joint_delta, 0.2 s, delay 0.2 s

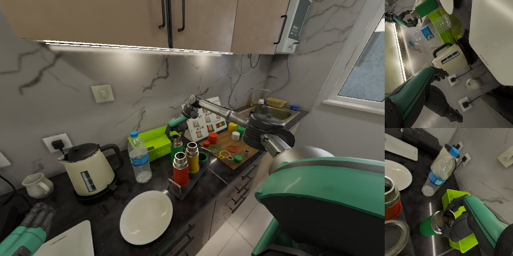R joints 80 54 -73 57 111 -70 -58, 589 -366 188, 0 0 -100, 57 82 0, 38, tips 15 21 124, 24 75 125, 6 74 125, -10 40 62, -21 39 56. L joints 32 64 -65 125 145 46 -167, 503 194 151, 89 41 -20, -42 91 0, 96, tips 15 12 123, 22 -105 124, 4 -106 125, -13 -107 121, -28 -105 102. Torso joints 348. Base. Head -39 27. Camera 87 -58 572, 67 -56 -48, -63 -78 2

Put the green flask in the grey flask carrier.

R542510467512517489514485t502529491i499484497m499486496r500500496l500500497 L499502500501498500502500t500501500i500500500m500500500l500500500 B500500500
